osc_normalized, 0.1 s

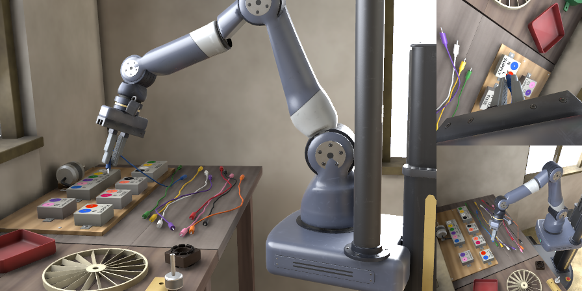R 551 190 165, 22 33 -92, 42 82 39, 11. Base. Camera -314 1203 458, 48 -86 -20, -88 -48 -4

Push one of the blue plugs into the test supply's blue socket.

[0.032, 0.031, 0.011, -0.060, -0.068, 0.073, 1.00, 0.000, 0.000, 0.000]
